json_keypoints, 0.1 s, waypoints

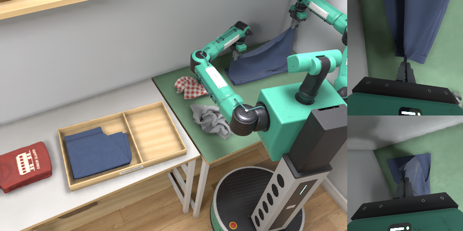R 763 -385 1031, 6 -1 -100, -99 -14 -6, 3. L 679 14 921, 1 -1 -100, -98 -17 -1, 3. Base. Camera -687 787 2166, 62 -18 -76, -25 -97 3
{"right": {"points": [756.1, -384.0, 1151.1, 774.6, -383.1, 1032.0, 752.0, -386.3, 1030.7]}, "left": {"points": [677.7, 14.5, 1041.4, 668.1, 11.5, 921.3, 690.8, 15.5, 921.6]}, "base": [0.0, 0.0, 0.000]}

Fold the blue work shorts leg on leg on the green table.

{"right": {"points": [780.1, -374.8, 1099.5, 812.0, -374.5, 983.1, 787.0, -378.1, 979.0]}, "left": {"points": [680.9, 12.2, 1015.5, 676.4, 10.0, 895.1, 698.5, 13.1, 896.3]}, "base": [0.8, -0.1, 0.000]}
